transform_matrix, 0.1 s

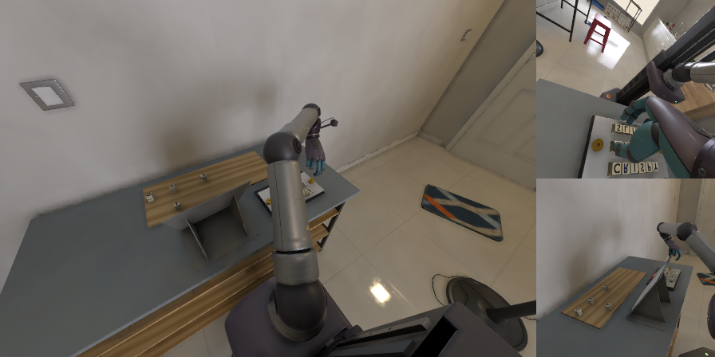R 420 -375 882, 0 0 -100, -94 35 0, 40, tips 15 19 124, 24 75 125, 6 75 125, -10 41 64, -22 40 58. Base. Head -31 44. Camera 12 110 1410, 61 -36 -70, -51 -86 0
matrix: -0.347 -0.938 0.003 0.420 -0.938 0.347 -0.002 -0.375 0.001 -0.004 -1.000 0.882; gripper: 0.040; thumb: 0.015 0.019 0.124; index: 0.024 0.075 0.125; middle: 0.006 0.075 0.125; ring: -0.010 0.041 0.064; little: -0.022 0.040 0.058
base: 0.000 0.000 0.000
head: -0.537 0.776

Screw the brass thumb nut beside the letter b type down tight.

matrix: -0.347 -0.938 -0.001 0.408 -0.938 0.347 -0.001 -0.363 0.001 0.001 -1.000 0.886; thumb: 0.015 0.019 0.125; index: 0.024 0.074 0.125; ring: -0.010 0.041 0.066; little: -0.021 0.040 0.059
base: 0.000 0.000 0.001
